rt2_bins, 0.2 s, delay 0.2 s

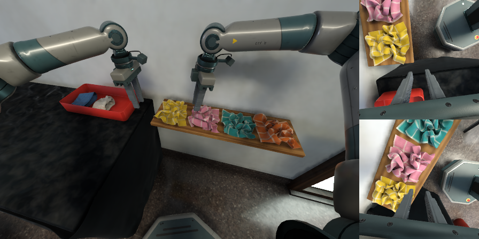R 569 -124 158, 2 10 -99, -100 2 -2, 34. L 612 130 159, -3 -7 -100, -95 30 1, 36. Base. Head -6 46. Camera 136 -8 524, 69 -7 -72, -10 -100 0

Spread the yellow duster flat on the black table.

0 132 136 114 136 127 126 187 137 119 114 123 129 108 184 128 128 128 128 128
